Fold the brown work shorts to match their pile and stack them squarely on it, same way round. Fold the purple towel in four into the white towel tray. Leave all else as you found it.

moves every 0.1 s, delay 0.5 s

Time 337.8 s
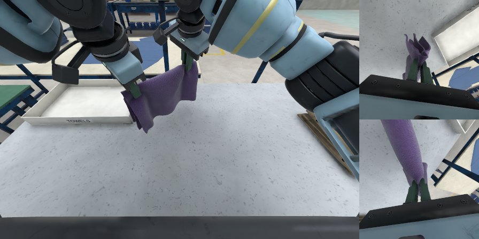C550 R508554358500593536433473569008e568531300 L467553321499595530433477571009e396518286 E500550

R495500507505510505500 L486500526506511505500
R495500506505510506500 L487499526506511505500
R495500507505510506500 L488500526506510505500
R495499508505509506500 L489500526507510505500
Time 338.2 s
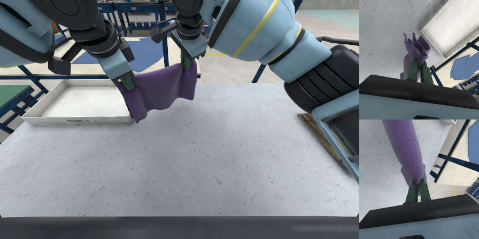C550 R507554360498590543447463576008e568532300 L460553331499593538447467578009e392521284 E500550

R495500508505508506500 L490500526507509505500
R495500509505508506500 L490499527507508505500
R494500510506508506500 L490499528507508506500
R494499510506508506500 L490500528507508506500
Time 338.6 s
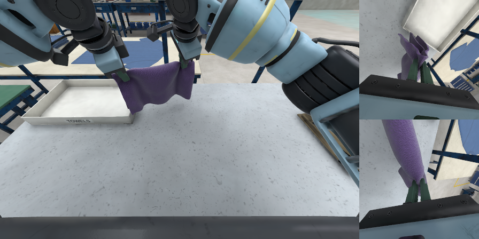C550 R505554363499587549462454580008e567532300 L454553343499589545462457582009e389522282 E500550

R493499510506507506500 L491500528507508505500
R493500511506507506500 L492500528508508505500
R493500512505508506500 L492499529508508506500
R493500512505508506500 L493499527507508506500
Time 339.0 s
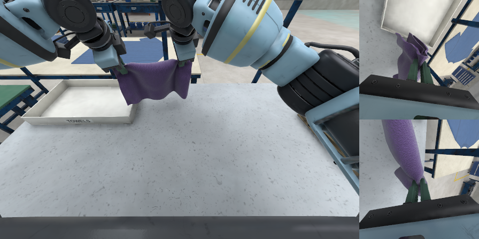C550 R503554367499583556476445580008e566534300 L449553354498584554476448582009e388524282 E500550

R494500509504506504500 L495500521505506504500
R497500506503504503500 L497500514504504503500
L499499507
hold
